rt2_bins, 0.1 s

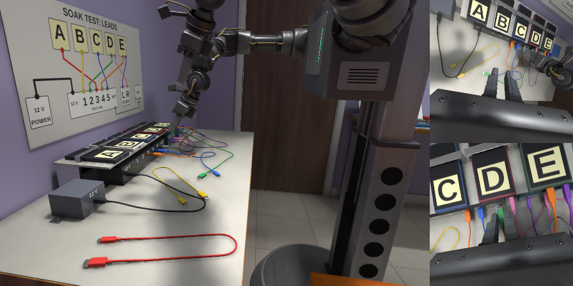R 622 -15 100, 50 0 -87, -1 -100 0, 12. L 502 236 304, 39 -28 -87, 0 -95 31, 14. Base. Camera 314 873 321, 15 -95 -29, -99 -16 2

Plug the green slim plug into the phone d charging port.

0 128 128 128 129 128 127 234 128 128 128 128 128 128 223 128 128 128
